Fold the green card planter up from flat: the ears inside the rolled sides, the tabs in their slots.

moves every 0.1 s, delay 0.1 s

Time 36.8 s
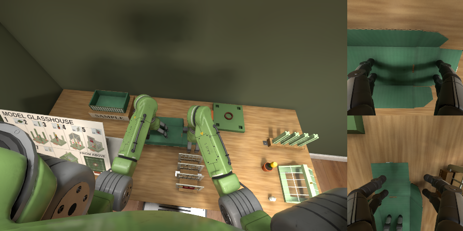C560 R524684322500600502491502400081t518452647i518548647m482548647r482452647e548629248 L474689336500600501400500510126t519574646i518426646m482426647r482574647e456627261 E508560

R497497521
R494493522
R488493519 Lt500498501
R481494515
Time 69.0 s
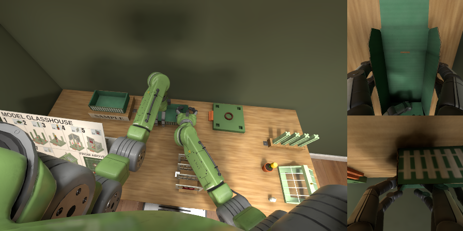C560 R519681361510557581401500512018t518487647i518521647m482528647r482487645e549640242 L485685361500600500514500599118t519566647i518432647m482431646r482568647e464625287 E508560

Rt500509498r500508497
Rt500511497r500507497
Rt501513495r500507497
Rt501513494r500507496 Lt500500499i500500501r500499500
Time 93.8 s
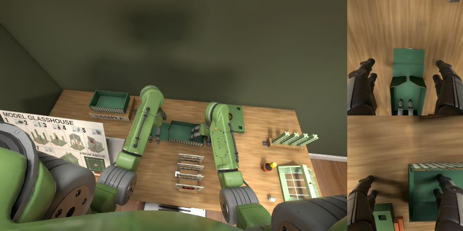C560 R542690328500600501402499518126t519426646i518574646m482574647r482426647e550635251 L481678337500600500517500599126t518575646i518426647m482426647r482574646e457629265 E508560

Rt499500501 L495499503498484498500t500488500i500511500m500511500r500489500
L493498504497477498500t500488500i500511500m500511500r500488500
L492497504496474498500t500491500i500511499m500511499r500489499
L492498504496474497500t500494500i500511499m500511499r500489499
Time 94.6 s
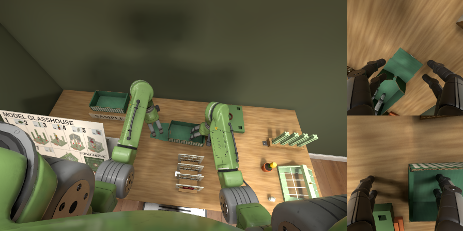C560 R542690328500600501402499518126t518426647i518574647m482574647r482426646e550635251 L476677339509599493454510588086t518554647i518452646m482452646r482547646e456625269 E508560

L496507501496474497500t500491500i500512486m500513486r500487485
L498510501496474498500t500491497i500511488m500511488r500489489
L498511501497475498500t500491493i500511492m500511492r500489494
L498512501497475497500t500491489i500510497m500509497r500492498
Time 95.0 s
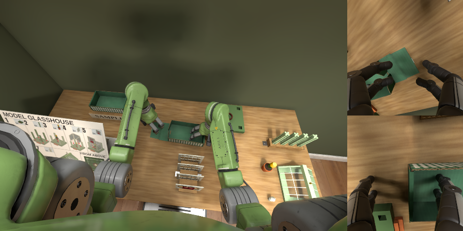C560 R542690328499600501402499518126t518426647i518574647m482574647r482426646e550635251 L475680340515599493424516563058t518543645i518469632m482469632r482530631e455624268 E508560

L498512501497475497500t500488487i500503499m500506499
L499512500496475498500t500489491i500504500r500497500e498505496
L499512499496474498500t500491495i500502500
L499513500497480498500t500502502i500501500m500501500r500499500
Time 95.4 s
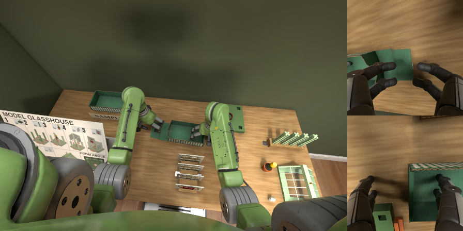C560 R542689328499600501402499518126t518426647i518574647m482574647r482426646e550635251 L474684340522597494407522529037t518529631i518476631m482476630r482523630e455624267 E508560

Rt501500500 L499516500499491499500t500499499i500505498m500505498r500495498
L500517501t500497499i500501500m500501500r500500501
L500514501i500502500m500501500r500499500
L500508501t500496500i500498501m500498501r500502501
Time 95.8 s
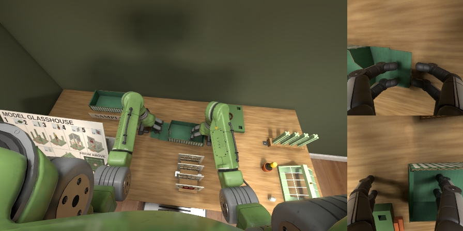C560 R542689328499600501402499518126t519426647i518574647m482574647r482426646e550635251 L474691340524597496404524516031t518526630i518479630m482479630r482521630e454626266 E508560

L500503500
Rt500501500
hold
Rt499501500 Lr500501500
L502501500500500499500
L505501500
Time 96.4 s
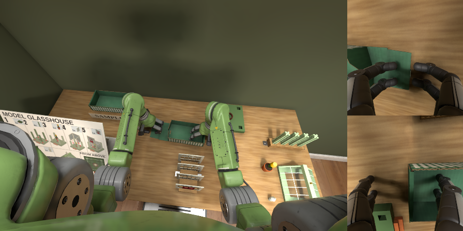C560 R542689328499600501402499518126t518426646i518574647m482574647r482426646e550635251 L474692340523597496404523516030t518523630i518477630m482477630r482522630e454627266 E508560

Rm500499500 L508501500r500501500
L509502499
Rr500500501 L507502499
hold
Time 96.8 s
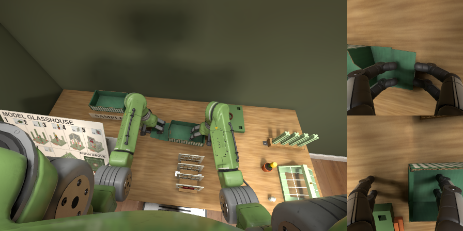C560 R542689328499600501402499518126t518426646i518574647m482574646r482426646e550635251 L477692340523597496404523516032t518525631i518477631m482477630r482525631e455627266 E508560

Ri500493502r500501501 L504502499t500496500
Lr500498500
hold
Rt501500500 L504502499499500496500t500497500i500501500m500501500
L503500500498500489500t500495498i500504498m500504498r500495498
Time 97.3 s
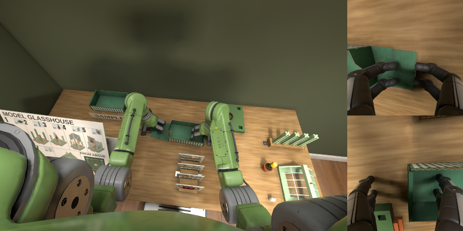C560 R542689328500600501402499518126t518426646i518573646m482573647r482425647e550635251 L477692340523597496404524517033t518526631i518477631m482477630r482525631e455627266 E508560

Rm500500501 L503498500498500487500t500493497i500507497m500507497r500492496
Ri500494503r500502500 L504497499499500491500i500507497m500507497r500491496
Rm500501500 L504498499t500494498i500504499m500504499r500492497
Lt500496500i500500501m500499501r500495499
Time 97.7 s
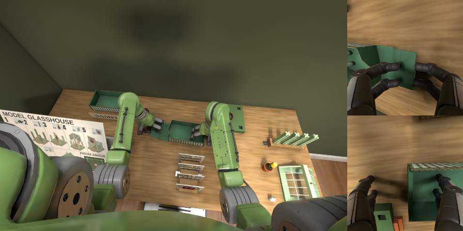C560 R543689328500600501402499518126t519426646i518573647m482573647r482426647e550635251 L477690340536593494408536516025t518525630i518484628m482484628r482524630e454626267 E508560

Ri500495502 Lt500497500i500498502
Rt499500501 Lt500498500i500496502m500496502r500497500
Rm500501500 Lr500498499
Ri500495502 Lt500498499i500497500m500497501
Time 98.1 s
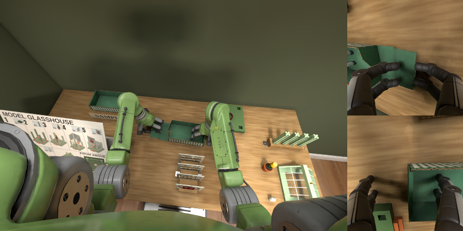C560 R542689328499600501402499518126t519426647i518573647m482573647r482427647e550635251 L477690340536593494408536516028t518525631i518482630m482481629r482525631e454626267 E508560

Rr500500499 Li500497500r500498499
L504498500m500498500
Rm500502500 L504496500t500497500
Rt500500499i500495502m500501499r500499500 L505494499i500501500r500496499
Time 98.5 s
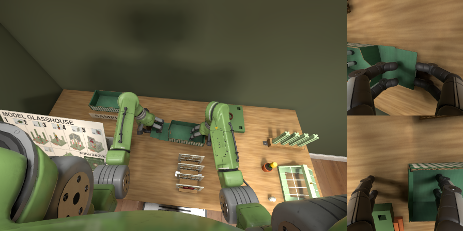C560 R542689328500600501402499518126t518426647i518574647m482574647r482427646e550635251 L477689340536593494408537516032t518527631i518478630m482479630r482526631e454626267 E508560

Rm500501499 L506493499t500495499i500503499m500503499r500494498
L507493499t500494498i500504499m500504499r500492498
L508493499r500493498
L510494499
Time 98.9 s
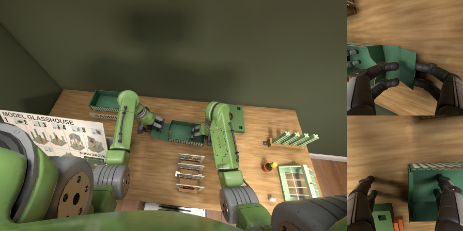C560 R543689328499600501402499518126t518426646i518574647m482574647r482426646e550635251 L478686339536593494408536516028t518525630i518481629m482481629r482524630e454625267 E508560

L511496498
Ri500496501 L512496498t500497501m500499500
L513497498i500498500r500499501
Rr500500501 L513497498t500500502i500498501m500498501r500500502
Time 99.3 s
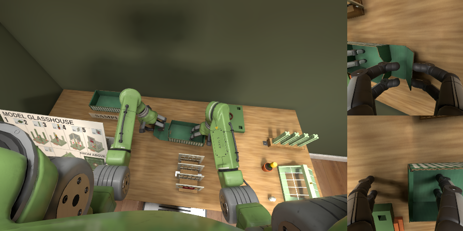C560 R542689328499600501402499518126t518426646i518574646m482574646r482426646e550635252 L481683339536593494408536516022t518520628i518482629m482482629r482520628e454624266 E508560

L512498498t500502502i500497501m500497501
L498498500t500502502r500502502
Rt501500501i500495503 L481499503
Rr500501500 L474506505r500502501
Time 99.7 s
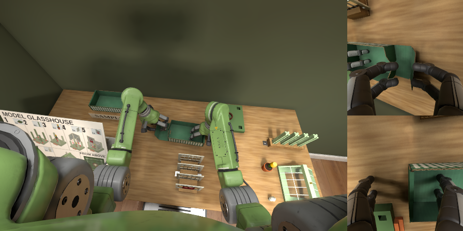C560 R542689328500600501402500518126t518426646i518575646m482575646r482426647e550635251 L482681339536593494408537516026t518521629i518479630m482479630r482520629e454624266 E508560

Ri500494503 L477515504t500502501i500498501m500498501r500502501
L487522503
Rm500499501 L496524501500500500500
L500517500
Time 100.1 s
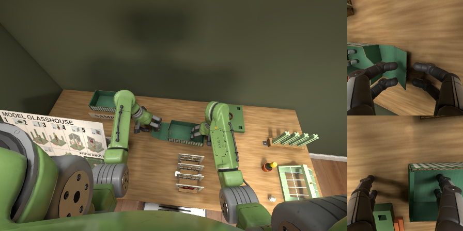C560 R542689328500600500402500518126t519426647i518575646m482575646r482426647e550635251 L474688340537593493409537516029t518523631i518478631m482478631r482522630e453625267 E508560

Ri500494502
Rt499500499
Ri500493502m500499500
Rm500498500
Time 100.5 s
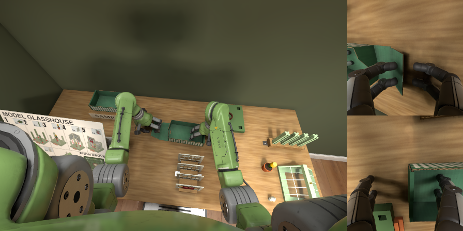C560 R542689328500600501402500518126t519426646i518575646m482575646r482426647e550635252 L474690340536593494408537516029t518522630i518478631m482477631r482522630e453626268 E508560

Rt500501500i500493503 L507501499
Rm500498501 L516501497
Rt500501501 L522501496t500501501
L525501495
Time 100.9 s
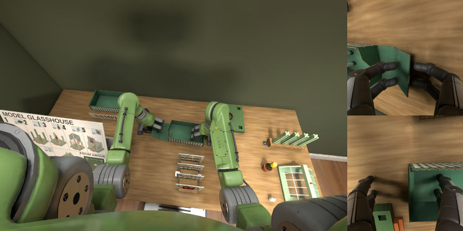C560 R542689328499600501402499518126t518426646i518574646m482575646r482425646e550635251 L478690339536593494408537516030t518523630i518478631m482477631r482522630e454626267 E508560

Ri500493503 L525501495
Rr500502501 L522501496
Rm500498501 L517496497t500499500
L512490498
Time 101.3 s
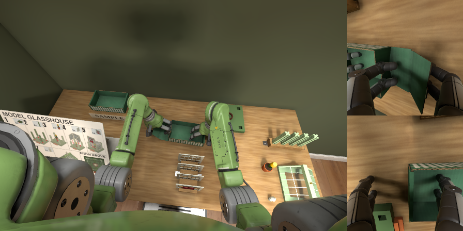C560 R542689328500600501402499518126t518426647i518574647m482574646r482426647e550635252 L488690338536593494408536516031t518524631i518478631m482477631r482524631e455626266 E508560

Ri500493503m500498501 L509485499
L509484499
L511485499
Rt500501500 L514487498t500499499
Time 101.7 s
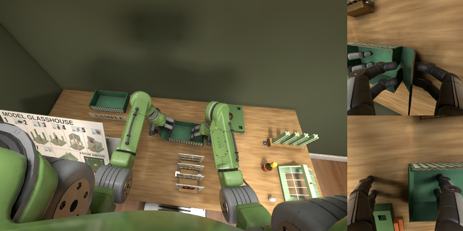C560 R542689328500600501402499518126t518426647i518574647m482574646r482426647e550635251 L492684337537593494408537516030t518524631i518478631m482477631r482524631e455625265 E508560

Rr500502500 L514490498
L514492498
Rm500497501 L509487499
L502479500500500501500t500499500
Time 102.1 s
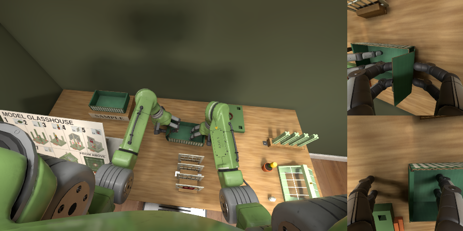C560 R542689328499600501402499518126t518426646i518574647m482574646r482427646e550635251 L498679336537593494409537516030t518523631i518478631m482477631r482523631e456623265 E508560

Rt500501501 L494471501500500503500
Ri500492503r500501501 L487467502500500504500
L476476505500500504500
Ri500492502 L467491506500500504500
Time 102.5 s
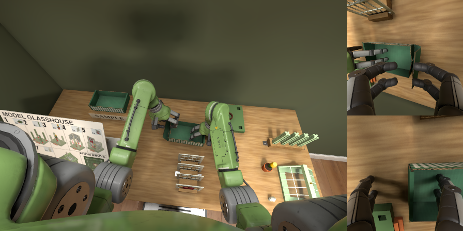C560 R542689328499600500402499518126t518426647i518574647m482574646r482427647e550635251 L494667337533594495407533516029t518522631i518478631m482477631r482523631e456619266 E508560

L467499506500500504500t500501500
Rr500500501 L472501505500500504500
L482501503
Ri500492503r500501500
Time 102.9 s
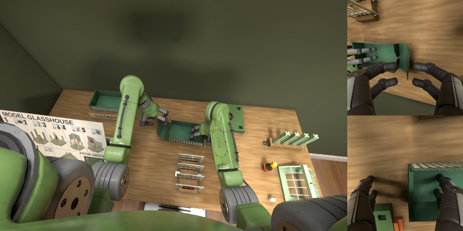C560 R542689328500600501402500518126t518426647i518574646m482574646r482426647e550635251 L481666339528596495405528516030t518523631i518478631m482477631r482523631e455617266 E508560

hold
Rt500501500 L501500501
Rm500497502
Lt500504504i500495504m500496504r500504504
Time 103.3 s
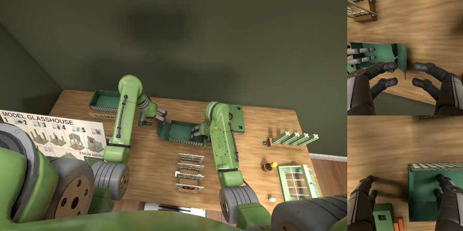C560 R542689328500600501402500518126t518426647i518574646m482574646r482426647e550635251 L480666339527596495405528516030t518523631i518478631m482477631r482523631e455617267 E508560

Ri500492504 L500500500t500517513i500482513m500482513r500518513
Lt500532516i500464516m500464516r500536516
Lt500538511i500461511m500461511r500539511
Lt500528504i500468503m500468503r500532503
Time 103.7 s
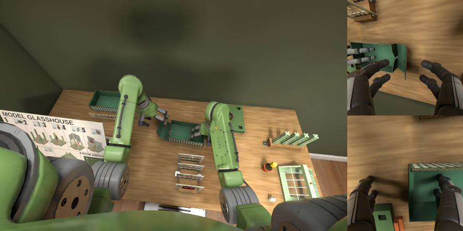C560 R542689328499600501402499518126t518426647i518574647m482574647r482426647e550635251 L480666339527596495405528516082t518548646i518451647m482451647r482550647e455617267 E508560

Rm500497501r500499500 Lt500515500
Rt501501500r500499500 Lt500509499i500493499m500492499r500507499
Rr500501500
Rr500501500 Lt500500499i500501500m500501500r500499500
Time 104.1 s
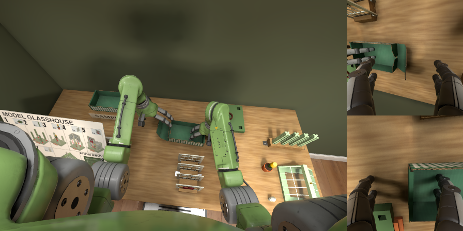C560 R542689328499600501402499518126t519426646i518574647m482574647r482425647e550635251 L480666339527596495405528516126t518572647i518427647m482426647r482574647e455617267 E508560

Ri500492502 L496501503t500489500i500507500m500508500r500493500
L492503505t500488500i500511500m500512500r500489500
Rt499501501 L490503506t500490499i500511499m500510499r500490499
Rm500497501 L489503507t500494499i500510499m500510499r500490499
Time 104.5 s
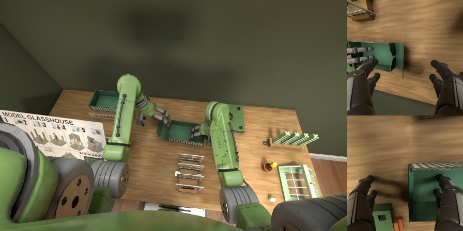C560 R542689328499600501402499518126t519426646i518574646m482574647r482426646e550635251 L478667340527596495405528516110t518562647i518436647m482436647r482564647e455617267 E508560

L489504507t500495500i500511500m500511500r500490500
Ri500492503 L489505507t500496500i500512500m500512500r500488500e498505506
Rt500501500r500501501e499500501 L489506507t500495500i500512500m500512500r500488500
Rm500497501 L488506508t500493500i500512500m500512500r500489500
